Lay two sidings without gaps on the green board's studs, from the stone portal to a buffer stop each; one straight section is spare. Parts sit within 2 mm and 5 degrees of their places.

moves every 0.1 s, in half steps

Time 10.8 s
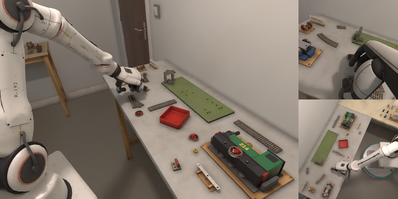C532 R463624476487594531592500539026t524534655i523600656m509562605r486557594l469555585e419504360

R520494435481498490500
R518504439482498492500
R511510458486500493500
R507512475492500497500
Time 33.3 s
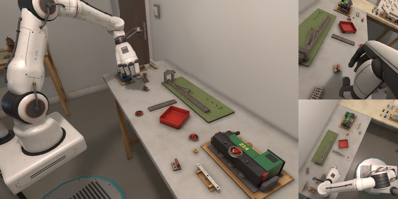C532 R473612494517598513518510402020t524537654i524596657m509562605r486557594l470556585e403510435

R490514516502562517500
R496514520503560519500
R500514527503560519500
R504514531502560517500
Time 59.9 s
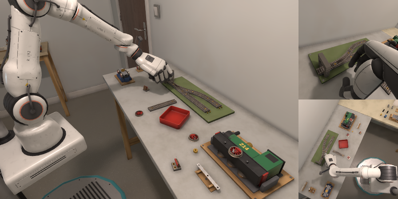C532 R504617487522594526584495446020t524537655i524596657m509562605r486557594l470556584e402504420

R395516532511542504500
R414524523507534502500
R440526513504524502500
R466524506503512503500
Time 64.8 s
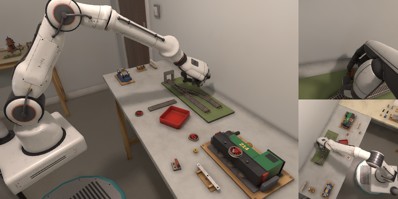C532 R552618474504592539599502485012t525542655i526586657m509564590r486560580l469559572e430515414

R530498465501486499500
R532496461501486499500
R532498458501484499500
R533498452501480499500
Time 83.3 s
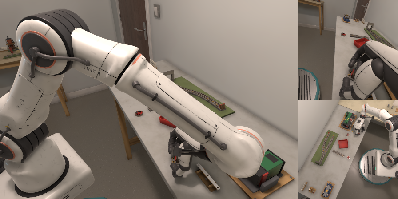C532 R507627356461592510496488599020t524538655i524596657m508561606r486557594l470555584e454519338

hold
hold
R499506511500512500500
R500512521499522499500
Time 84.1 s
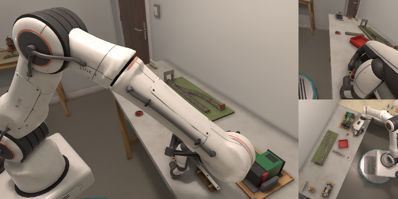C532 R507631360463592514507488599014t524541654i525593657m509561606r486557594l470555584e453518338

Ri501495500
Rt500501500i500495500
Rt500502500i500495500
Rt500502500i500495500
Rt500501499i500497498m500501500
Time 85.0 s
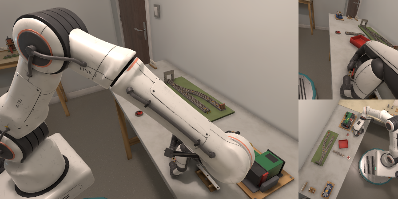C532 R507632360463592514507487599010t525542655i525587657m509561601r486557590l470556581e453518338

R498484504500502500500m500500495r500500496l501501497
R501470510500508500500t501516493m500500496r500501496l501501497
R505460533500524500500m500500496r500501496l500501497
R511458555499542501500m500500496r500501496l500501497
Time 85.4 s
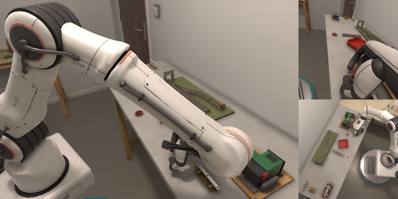C532 R508626363464592517516488598010t525542655i525587657m509561595r486558585l470558577e449515339

R522462574500552503500m500500496r500501496l500501497
R539470586501558501500m500501497r500501496l500501497
R558480590500556500500
R572486591500552500500m500502498r499502498
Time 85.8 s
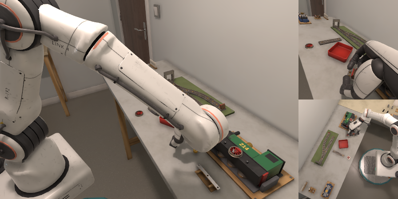C532 R517620381471591530553489584011t525542655i525587657m509562591r486559581l469559573e440508345

R581492591501546499500
R582496590502542496500
R584500592502538496500
R582502590500536497500
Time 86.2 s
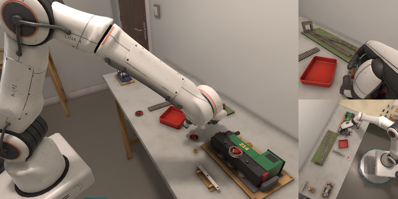C532 R535619401480590538576490565011t525542655i525587657m509563589r486560580l469559573e442509352

R580506587500534497500
R573508582502530496500
R559512570502524496500
R543516555500520494500
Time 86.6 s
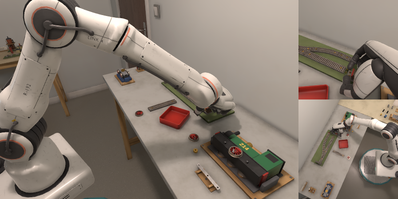C532 R552622418487590541587491548011t525542655i525587657m509563589r486560580l469559573e448513359

R526516536500514494500
R512514516
R504506507
R500502503
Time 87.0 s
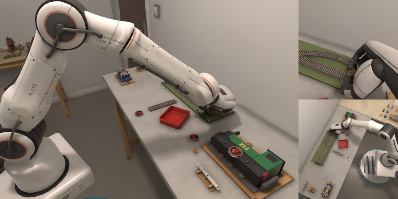C532 R556625423491590542590489543011t525542655i525587657m509563589r486560580l469559573e451515362

hold
hold
R499498499
R497500500
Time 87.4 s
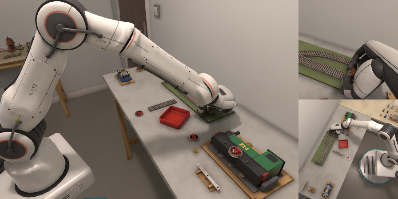C532 R556625423492590542590488543011t525542655i525587657m509563589r486560580l469559573e450515362

R496504498500498500500
R496506498
R497508500
R497508500
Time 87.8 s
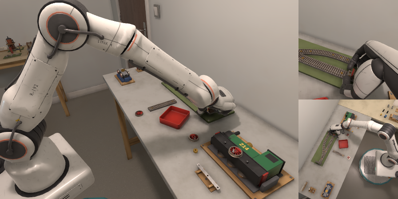C532 R556627423491590542589489543011t525542655i525587657m509563589r486560580l469559573e451515362

R497508500
R499508499
R499508499
hold
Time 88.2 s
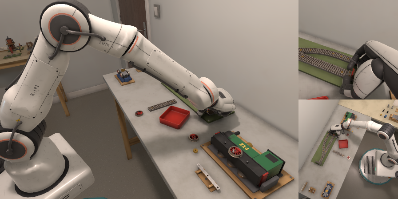C532 R556628423491590542589488543011t525543655i525587658m509563589r486560580l469559573e452516362

hold
Rt500512495i502488494r500501499
R499502499t500504499i501496498
Rt500499500i500501500r500499500
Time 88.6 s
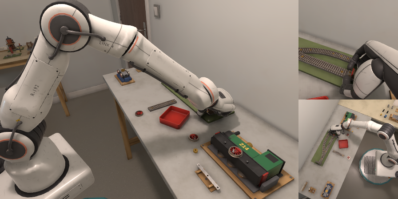C532 R556628423491590542589489543011t526543654i525587658m509563589r486561580l469559573e452516362

Rt500498500r500499500
Rt499497500i499503500
Ri499504500
Rt500500501i499504501
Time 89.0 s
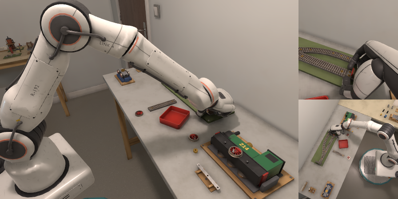C532 R556629423491590542589488543014t525540654i525588656m509563589r486560580l469559573e452516362

R499496499t500501500
R499484499i499504502
R496470498i500504501
R492452497m500500502r500500501l500499501
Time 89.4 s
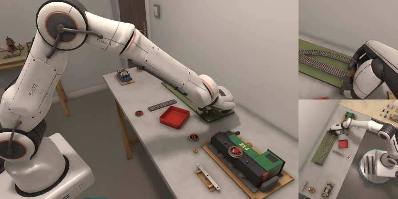C532 R555625423492590542589488543016t525541654i525592658m509563589r486560580l469559573e451515362

R483440493500500497500t500499500i500502499m500499508r500500505l500499502
R471430485500500494500t499493500i499506498m500498510r500499505l501497507
R456428480499500493500t497488505i497511504m500499510r500498510l501498505
R438430472498500491500t494486514i497515515m500500507r500498507
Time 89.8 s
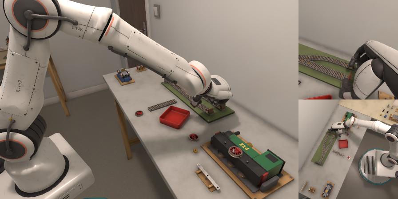C532 R548610420496591542589484543028t523532658i523602660m509562601r486558589l469556579e439507360

R421432465498500489500t498486520i499510517m500500505r500499507l500500502
R410438459499500487500i500504511r500500503l500500502
R412450461499500490500t501493507i500503505r500500502l500500502
R427464466499498493500t500498501m500500501l501500502
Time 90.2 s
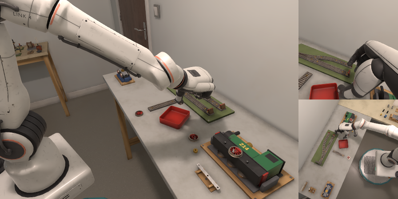C532 R531598411506591541588475541046t522519676i522611676m509562605r486557593l469556581e415498355

R449478476499498496500t499500500l501500502
R474490488t500502499l500500503
Rl500500502
Rl500499502
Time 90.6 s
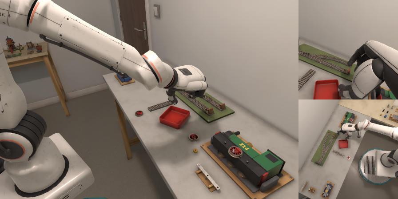C532 R526596409507591541587474542045t522521675i521613677m509562605r486557593l469556584e407497354

hold
hold
hold
hold
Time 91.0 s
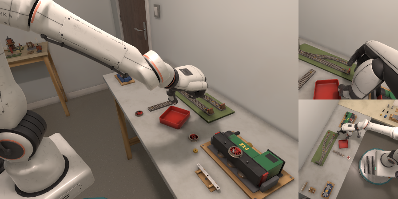C532 R526596409507591541587475542045t522521675i521613677m509562605r486557593l469555585e407497354

R499498499
hold
hold
hold
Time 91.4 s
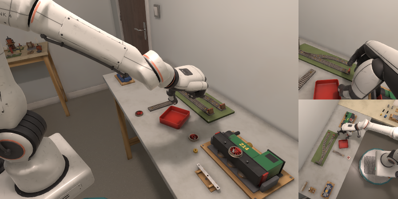C532 R526596409506591541587475542045t522521675i521613677m509562605r486557593l469555585e407497354

done
